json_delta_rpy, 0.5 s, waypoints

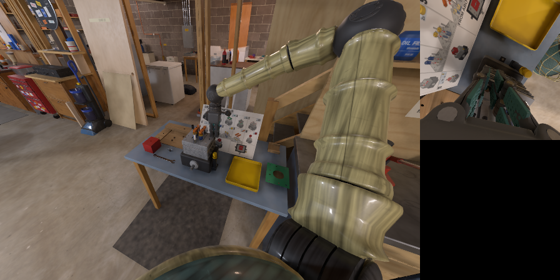R 671 -421 215, -1 0 -100, -71 71 0, 12. Base. Head -32 38. Camera 124 -47 684, 67 -42 -62, -53 -85 0

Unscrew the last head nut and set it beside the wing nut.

{"arm": {"position": {"x": 11.2, "y": -4.7, "z": -2.0}, "rotation": {"roll": 0.2, "pitch": -0.3, "yaw": 44.0}, "grip": 0.20}, "head": {"pan": 0.1, "tilt": -0.1}}
